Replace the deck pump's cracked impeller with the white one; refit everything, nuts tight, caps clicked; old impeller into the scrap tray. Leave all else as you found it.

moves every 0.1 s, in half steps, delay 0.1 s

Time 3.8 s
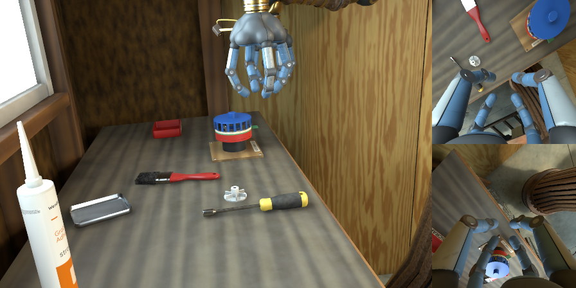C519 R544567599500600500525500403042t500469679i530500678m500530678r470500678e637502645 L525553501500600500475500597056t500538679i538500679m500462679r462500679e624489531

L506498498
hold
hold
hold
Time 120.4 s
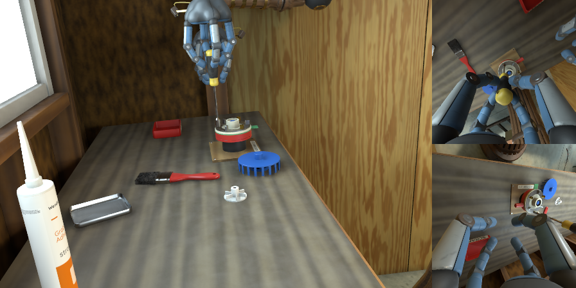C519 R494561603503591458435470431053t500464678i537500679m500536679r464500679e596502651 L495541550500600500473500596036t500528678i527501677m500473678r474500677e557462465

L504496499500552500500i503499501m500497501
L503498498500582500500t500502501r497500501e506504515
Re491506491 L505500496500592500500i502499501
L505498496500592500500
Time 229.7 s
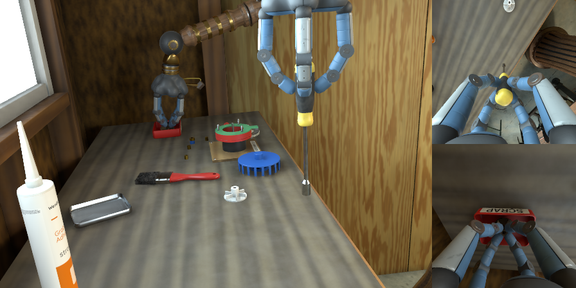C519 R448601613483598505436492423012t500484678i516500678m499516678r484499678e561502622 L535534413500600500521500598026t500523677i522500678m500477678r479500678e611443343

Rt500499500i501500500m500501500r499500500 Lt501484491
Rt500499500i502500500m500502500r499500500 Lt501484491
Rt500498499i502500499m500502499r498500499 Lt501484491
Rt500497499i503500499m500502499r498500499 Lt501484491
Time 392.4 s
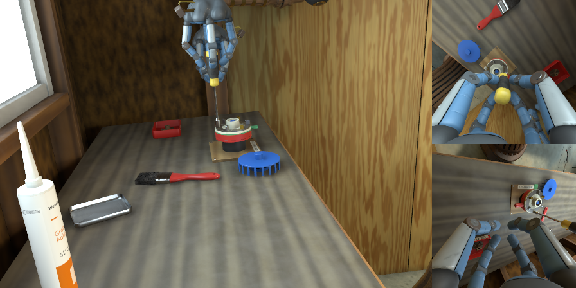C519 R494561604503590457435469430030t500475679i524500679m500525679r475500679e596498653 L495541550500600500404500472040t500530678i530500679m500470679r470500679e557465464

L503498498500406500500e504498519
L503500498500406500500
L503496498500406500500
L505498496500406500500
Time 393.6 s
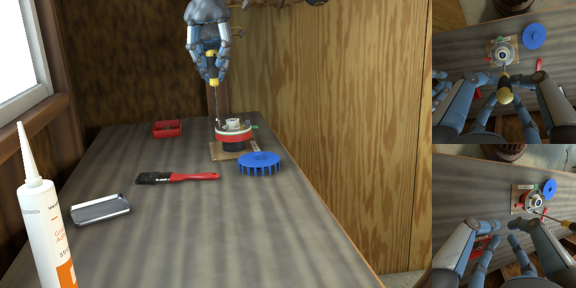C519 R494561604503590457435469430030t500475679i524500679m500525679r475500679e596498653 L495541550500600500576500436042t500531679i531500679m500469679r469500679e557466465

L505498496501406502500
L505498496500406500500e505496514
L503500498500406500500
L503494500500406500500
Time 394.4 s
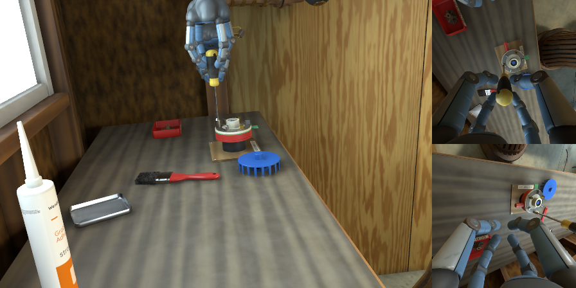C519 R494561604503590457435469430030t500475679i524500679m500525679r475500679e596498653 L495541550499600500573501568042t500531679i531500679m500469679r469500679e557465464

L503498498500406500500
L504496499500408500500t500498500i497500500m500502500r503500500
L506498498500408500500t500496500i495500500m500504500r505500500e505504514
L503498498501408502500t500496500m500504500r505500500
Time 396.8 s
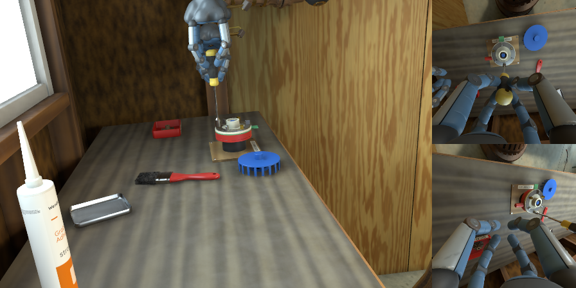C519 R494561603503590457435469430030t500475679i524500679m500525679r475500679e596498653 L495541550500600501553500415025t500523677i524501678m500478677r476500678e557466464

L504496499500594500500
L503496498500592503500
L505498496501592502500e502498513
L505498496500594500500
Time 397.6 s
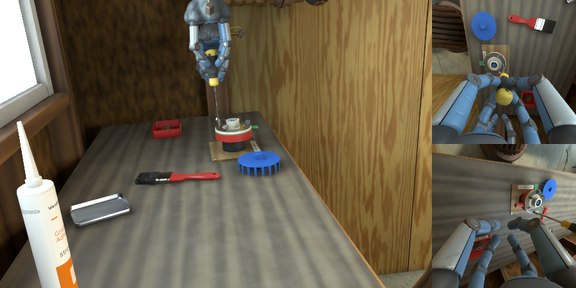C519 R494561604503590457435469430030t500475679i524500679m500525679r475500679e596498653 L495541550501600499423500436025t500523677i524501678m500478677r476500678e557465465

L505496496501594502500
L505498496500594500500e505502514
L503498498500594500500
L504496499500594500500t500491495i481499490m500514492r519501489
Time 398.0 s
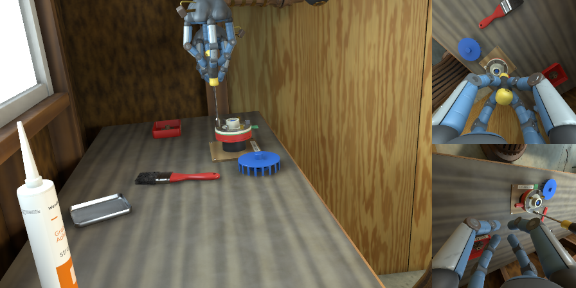C519 R494561603503590457435469430030t500475679i524500679m500525679r475500679e596498653 L495541550500600499400500503025t500523677i524501678m500478677r476500678e557465465

L506496498500594500500t500496498i492500496m500506497r508500496e503500518
L503498498501594502500t500501500i501500500m500499500r499500500
L502496496501572502500t500501500
L505498496500534500500t500502500i501500500m500499500r499500500
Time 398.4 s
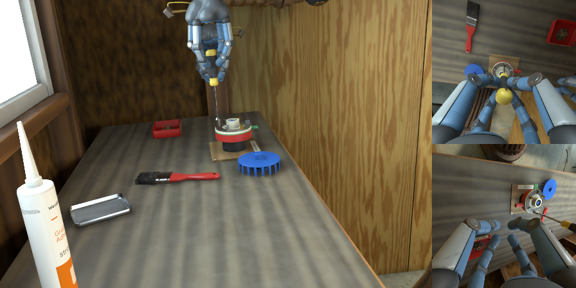C519 R494561604503590457435469430030t500475679i524500679m500525679r475500679e596498653 L495541550500600500425500567028t500524677i525500678m500477677r474500679e557465464

Lt500502500i502500500m500498500r498500500
hold
hold
L503496498500460500500t500502501i502500500m500497501r497500500e506498515
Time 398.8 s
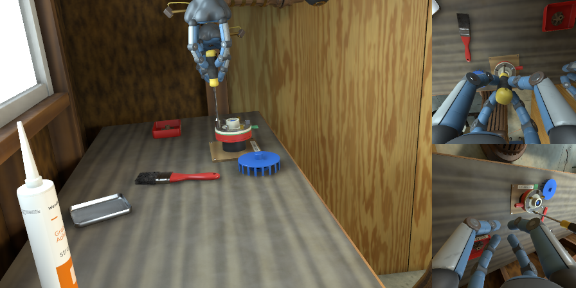C519 R494561604503590457435469430030t500475679i524500679m500525679r475500679e596498653 L495541550500600499431500573032t500526677i527500678m500475677r473500679e557465465

L503496498500420500500t500503501i503500500m500496501
L505498496500406500500t500503501m500496501e505504516
L505500496500406500500t500503501m500497501
L503496498501406502500e502502513
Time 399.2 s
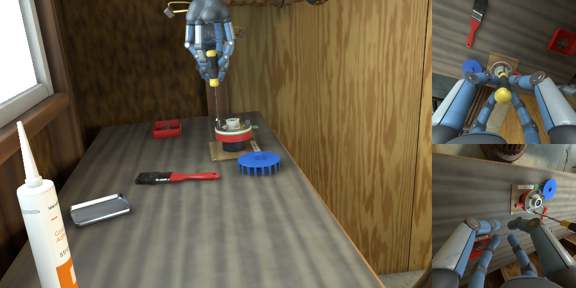C519 R494561603503590457435469430030t500475679i524500679m500525679r475500679e596498653 L495541550500600499403500524039t500529678i530500678m500471678r470500679e557465465

L503498498500406500500r499500500
L505498496500406500500e503498518
L506498498500406500500
L503496498500406500500
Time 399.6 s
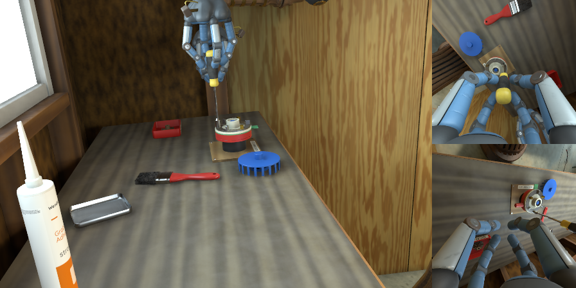C519 R494561603503590457435469430030t500475679i524500679m500525679r475500679e596498653 L495541550500600500411500454041t500530679i530500678m500470679r469500679e557465465

L505498496500406500500e503502518
L505498496500406500500m500499500
L503496498500406500500
L503500498500406500500e504504519
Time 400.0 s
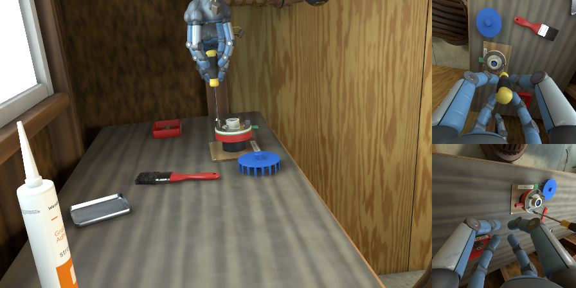C519 R494561604503590457435469430030t500475679i524500679m500525679r475500679e596498653 L495540550500600500464500407041t500531679i530500678m500470679r469500679e557465464

L503498498500406500500
L505496496500406500500
L505498496500408500500e503504518
L503498498500408500500
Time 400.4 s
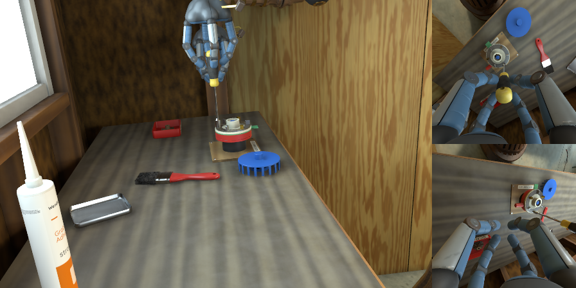C519 R494561604503590457435469430030t500475679i524500679m500525679r475500679e596498653 L495541550500600500526500403042t500531679i530500678m500469679r469500679e557465464

L503498498500406500500
L505500496500406500500e503504515
L503496498501406502500
L503496498501406502500e503500510
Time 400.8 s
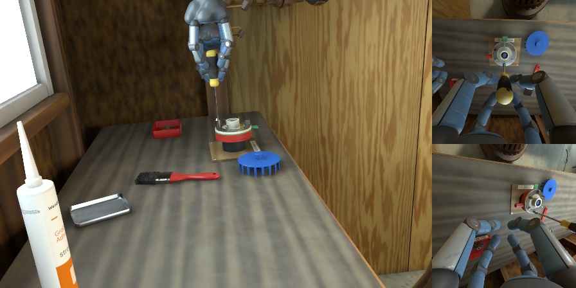C519 R494561604503590457435469430030t500475679i524500679m500525679r475500679e596498653 L495541550500600500588500452042t500531679i530500678m500469679r469500679e557465464

L505498496500406500500
L505496496500406500500e503500518
L506498498500406500500
L503498498500406500500
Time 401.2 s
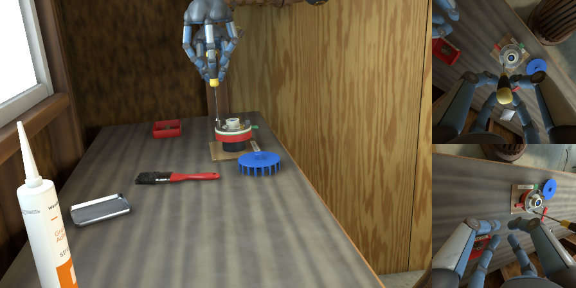C519 R494561603503590457435469430030t500475679i524500679m500525679r475500679e596498653 L495541550500600500598500522042t500531679i530500678m500469679r469500679e557465464

L503498498500406500500e506502515
L503498498501406502500
L505498496501408502500
L505500496500408500500e505506516
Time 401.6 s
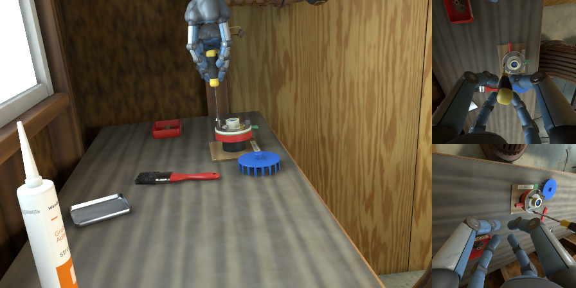C519 R494561604503590457435469430030t500475679i524500679m500525679r475500679e596497653 L495540550500600500566500575042t500531679i530500678m500469679r469500679e557465464

L503496498500406500500t500497500i498500500m500503500r503500500
L504496499500406500500t500495500i496500500m500504500r505500500e505496516
L505498496500408500500t500495500m500504500
L503496498501438502500t500495500i496500500m500505500r505500500
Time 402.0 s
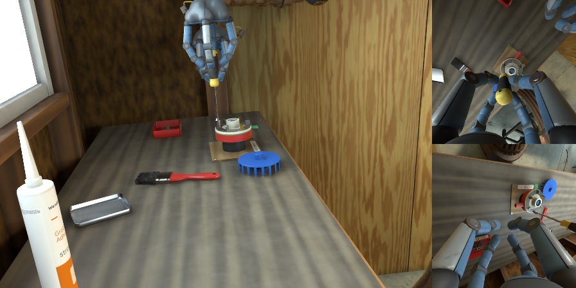C519 R494561604503590457435469430030t500475679i524500679m500525679r475500679e596498653 L495541550500600500500500600037t500528679i529500678m500471679r471500679e557465465

Li496500500m500505500r504500500
L505498496500528500500t500499499i499500499m500502499r502500499
L505498496500572500500t500493496i491499495m500510494r510500494
L504500499500592500500t500487493i483500491m500518490r518500490e504500519
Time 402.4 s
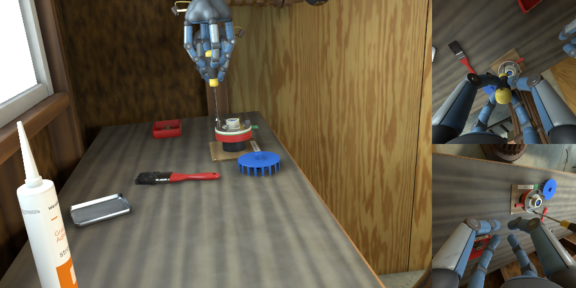C519 R494561603503590457435469430030t500475679i524500679m500525679r475500679e596498653 L495541550500600500489500599030t500525679i526500678m500474679r475500679e557466464

L503498498500594500500t500485492i479500489m500522488r521500488
L503496498500594500500
L505496496500594500500i481500490e505504514
L505496496501594502500i482500490m502520489
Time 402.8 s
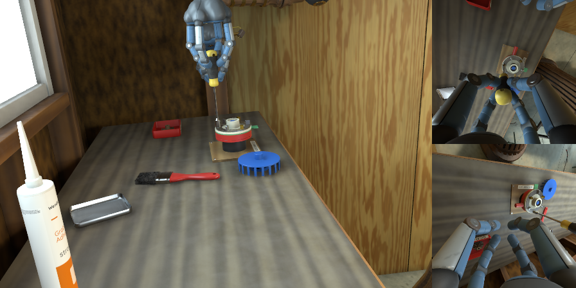C519 R494561604503590457435469430030t500475679i524500679m500525679r475500679e596498653 L495541550500600500558500582027t500523678i523500677m499476678r476500678e557466464

L503496498501594502500e502496516
L503496498500594500500
L503496498500594500500
L503498498500594500500e504502519
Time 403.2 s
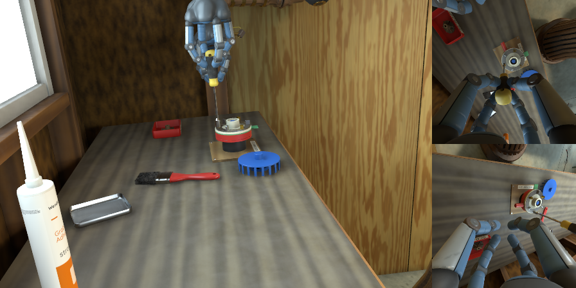C519 R494561603503590457435469430030t500475679i524500679m500525679r475500679e596498653 L495541550500600500597500523027t500523678i523500677m499476678r476500677e557466464

L505498496500594500500
L506496498500594500500
L505496496501594502500e502502516
L503498498501594502500
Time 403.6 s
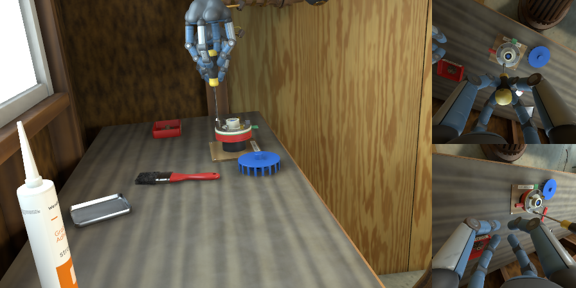C519 R494561604503590457435469430030t500475679i524500679m500525679r475500679e596497653 L495541550501600500588500453027t500523678i523500677m499476678r476500677e557465464

L503498498500594500500
L504498499500594500500e505502521
L504498499501594502500
L503496498501594502500
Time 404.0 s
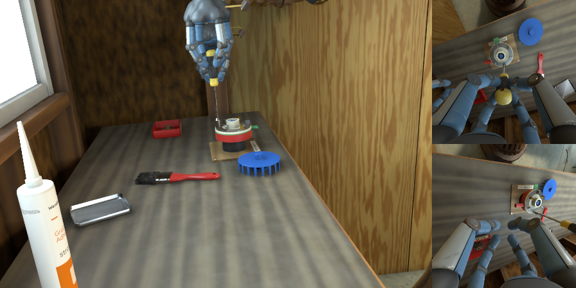C519 R494561603503590457435469430030t500475679i524500679m500525679r475500679e596498653 L495541550501600500535500406027t500523678i523500677m499476678r476500677e557465464

L503496498500594500500e506498518
L505498496500594500500
L505496496501594502500
L503496498501594502500e503502515
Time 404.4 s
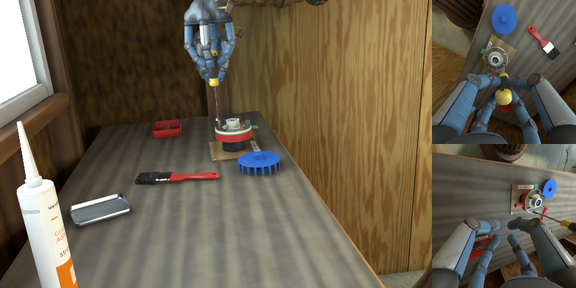C519 R494561604503590457435469430030t500475679i524500679m500525679r475500679e596498653 L495541550501600500465500406027t500523678i523500677m499476678r476500677e557466464

L503496498501594502500
L504496499500594500500e506498518
L505498496500594500500
L503496498501594502500
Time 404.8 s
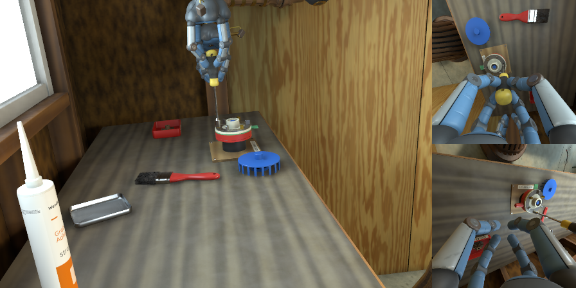C519 R494561603503590457435469430030t500475679i524500679m500525679r475500679e596499653 L495541550501600500412500453027t500523678i523500677m499476678r476500677e557465465

L503496498501592502500e504500512
L505498496500592500500
L505498496500594500500t500489494i486501493m502517491r516499492
L506498498501594502500t500496498i494500497m501507497r506500497e501500514
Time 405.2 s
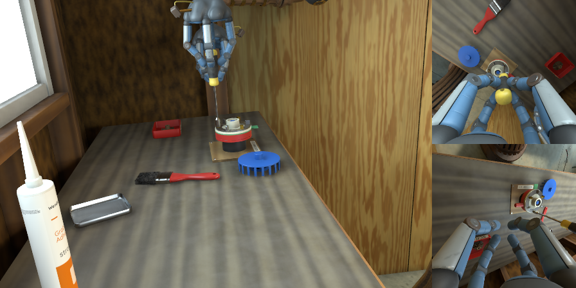C519 R494560604503590457435469430030t500475679i524500679m500525679r475500679e596497653 L495540550500600499401501513027t500523678i523500677m499476678r476500677e557465465

L503496498501594502500t500501500i501500500m500499500r499500500
L503496498500570500500t500501500m500499500r499500500
L503498498500530500500t500501500i501500500m500498500r499500500
Lt500502500i502500500m501498500r498500500
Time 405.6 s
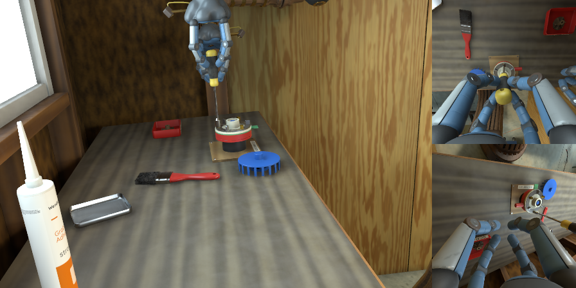C519 R494561604503590457435469430030t500475679i524500679m500525679r475500679e596498653 L495541550500600499431500572031t500525678i525500677m499474678r475500678e557465465

L505498496t500503500i503500500m501497500r497500500
hold
L505498496500488500500t500503500r498500500
L503498498500452500500i502500501r498500500
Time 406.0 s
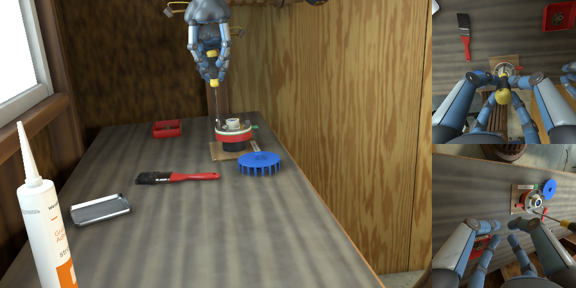C519 R494561604503590457435469430030t500475679i524500679m500525679r475500679e596498653 L495541550500600500430500572037t500528678i528500677m500471678r472500678e557465465

L503498498500420500500t500502500i502500501m500499500e506502515
L504498499500408500500i502500501r498500501
L503496498500406500500i502500501e506500515
L505498496500406500500t500501501
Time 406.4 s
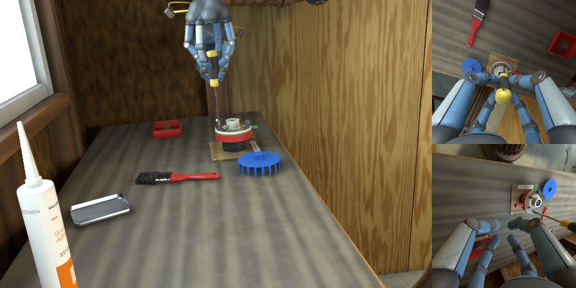C519 R494561604503590457435469430030t500475679i524500679m500525679r475500679e596497653 L495541550500600499402501521040t500530678i529500678m500470678r470500678e557465465

L503496498500406500500
L505498496500406500500e503502518
L505498496500406500500
L503496498500406500500
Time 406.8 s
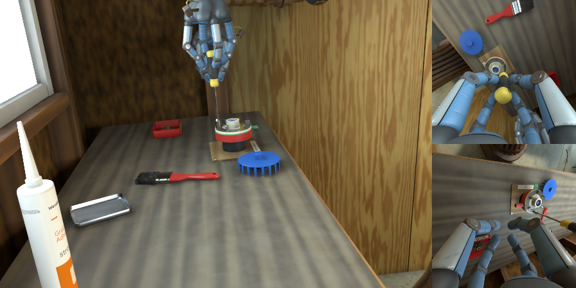C519 R494561604503590457435469430030t500475679i524500679m500525679r475500679e596498653 L495541550501600500413500451041t500531679i530500679m500470678r469500679e557465465

L503498498500408500500e505502516
L503498498500408500500
L505498496500406500500e504500512
L506498498500406500500
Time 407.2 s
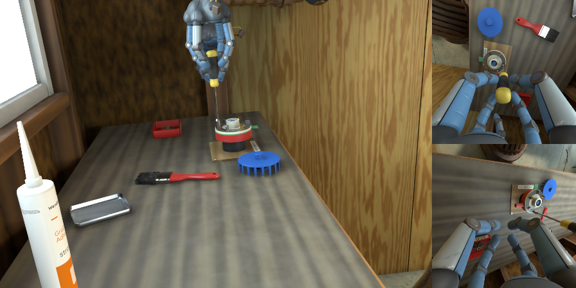C519 R494561604503590457435469430030t500475679i524500679m500525679r475500679e596498653 L495541550501600500458500409041t500531679i530500679m500470678r469500679e557465465

L503496498500406500500
L503498498500406500500e505502514
L505498496500406500500
L505496496500408500500
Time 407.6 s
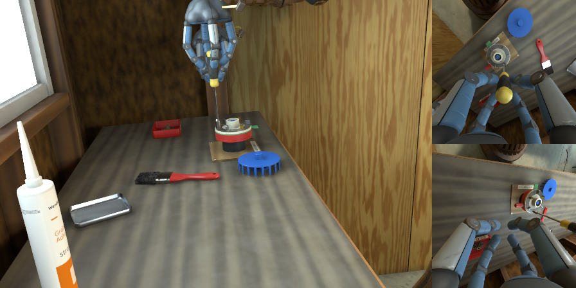C519 R494561604503590457435469430030t500475679i524500679m500525679r475500679e596498653 L495541550500600500537500407041t500531679i530500679m500470678r469500679e557465464

L505498496500408500500e503502515
L503500498500406500500
L504498499500406500500
L506498498500406500500e503500518
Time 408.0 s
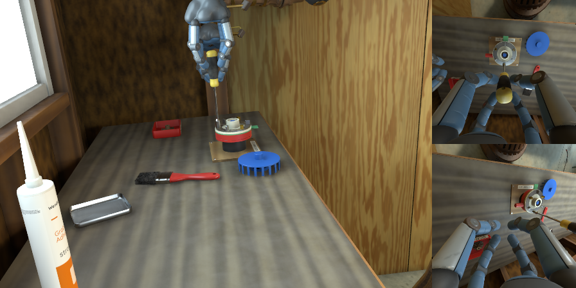C519 R494561604503590457435469430030t500475679i524500679m500525679r475500679e596498653 L495541550500600500589500455041t500531679i530500679m500470678r469500679e557466464

L503496498500406500500
L503496498500406500500t500495500i496500500m500503501r504500500
L505500496500406500500t500494500i495500500m500504501r505500500e505506514
L505498496501412502500t500494500i495500500m500504501r505500500
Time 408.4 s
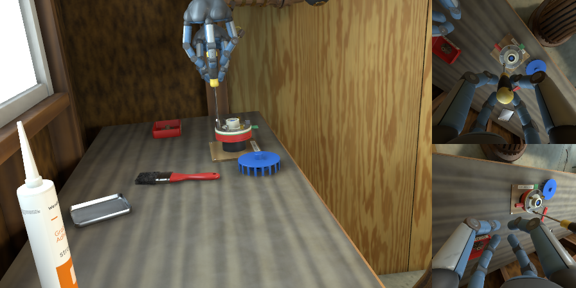C519 R494561604503590457435469430030t500475679i524500679m500525679r475500679e596498653 L495541550500600500597500525038t500528679i529500679m500471679r471500679e557465465

L503496498501444502500t500498500m500503500
L505498496500480500500t500494497i491500496m500509496r509500496
L503498498500496500500t500487493i481500490m500519490r519500490
Lt500482490i474500485m500525485r526500485
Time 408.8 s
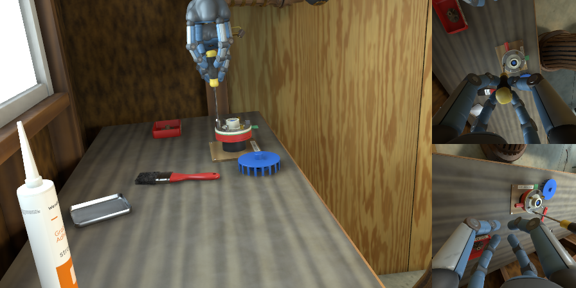C519 R494561603503590457435469430030t500475679i524500679m500525679r475500679e596498653 L495541550500600500583500556026t500523678i524500678m499477678r475500678e557466464

Lt500483490i474500485r526500485
L505496496500520500500t500483490i474500484m501524485r527500484
L505496496500556500500e505498514
L503496498501584502500
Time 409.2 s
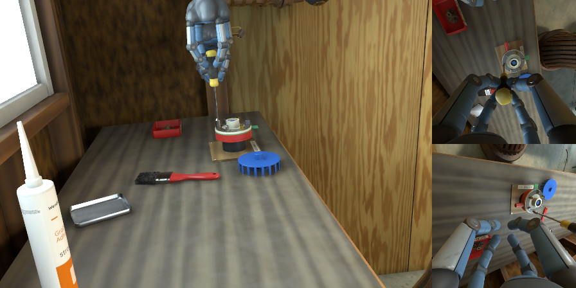C519 R494561604503590457435469430030t500475679i524500679m500525679r475500679e596498653 L495541550500600500589500546023t500521677i523500678m499478677r476500678e557465464

L503496498501594502500i474501485
L505496496500592500500e503500518
L503496498500578500500
L503496498500562500500
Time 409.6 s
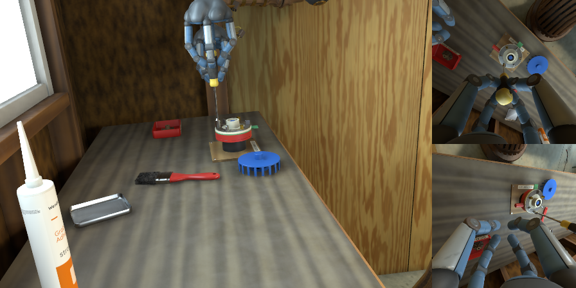C519 R494561603503590457435469430030t500475679i524500679m500525679r475500679e596498653 L495541550500600500598500480023t500521677i522499677m498478677r476501678e557465464

L503496498500556500500i475503485m504524486r528497484
L503496498500556500500e506500515
L503496498501554502500
L503496498501554502500i476505485m506524486r528496483
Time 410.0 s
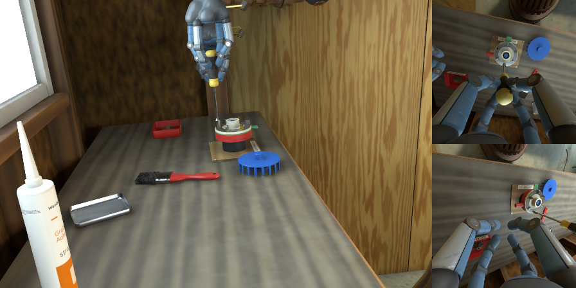C519 R494561604503590457435469430030t500475679i524500679m500525679r475500679e596498653 L495541550500600500581500441023t500521677i522498677m497479677r476502678e557465464

L505496496500556500500e503498520
L503496498500556500500
L503496498500556500500i476506485m507523486r528494483
L503496498500556500500
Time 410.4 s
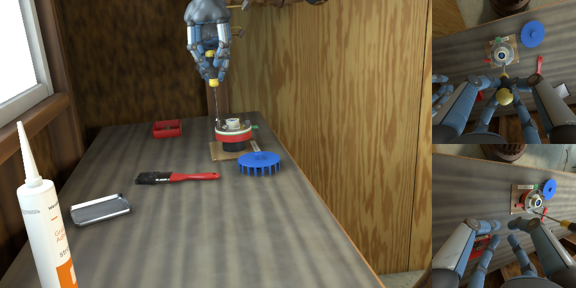C519 R494561604503590457435469430030t500475679i524500679m500525679r475500679e596498653 L495541550500600500550500413023t500521677i522498677m496479677r476503678e557465465

L503496498501556502500i477508486m509523486r527493484
L503496498501554502500e502496513
L503496498500542500500t499483490i477511485m510523486r527490483
L503496498500528500500i476514485m512523486r525488484
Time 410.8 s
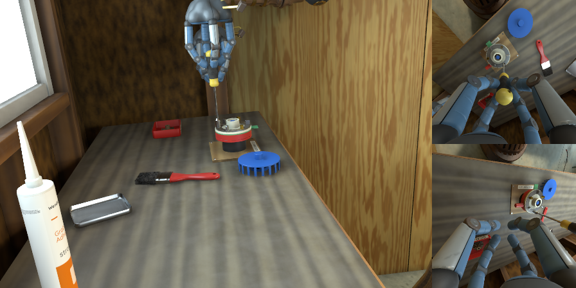C519 R494561603503590457435469430030t500475679i524500679m500525679r475500679e596498653 L495541550500600500517500401023t500521677i522495677m495479677r478505677e557465464

L503496498500522500500t499484491i477516486m514522487r525486485
L503496498500520500500t499484491i476517486r525485485
L503496498500520500500
L503496498501520502500t499484491i476518485m515522487r524483485
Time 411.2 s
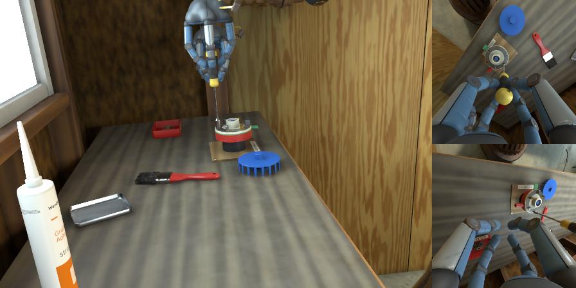C519 R494561604503590457435469430030t500475679i524500679m500525679r475500679e596498653 L495541550501600500498500400023t500521677i522495677m494479677r478506677e557465465

L503496498501522502500
L503496498500522500500t499484491i477519485m516521487r523482485
L503496498500522500500t499484491r523482485
L504496499501522502500t499485491i477518485m517521487
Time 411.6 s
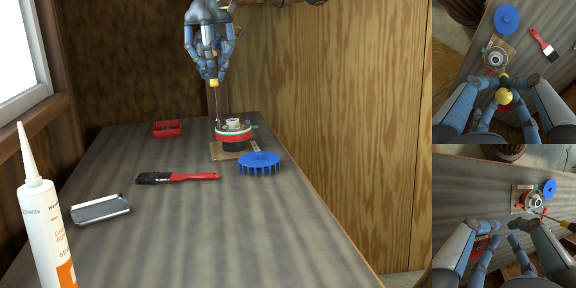C519 R494561603503590457435469430030t500475679i524500679m500525679r475500679e596498653 L495541550501600500486500401023t500521677i522495678m495479677r478505677e557465465

L503496498501522502500t499485491
L503496498500522500500t499484491i476518485
L504496499500522500500t499483491i475519484m517522486r523483485
L505498496501496502500t499483491i474519484
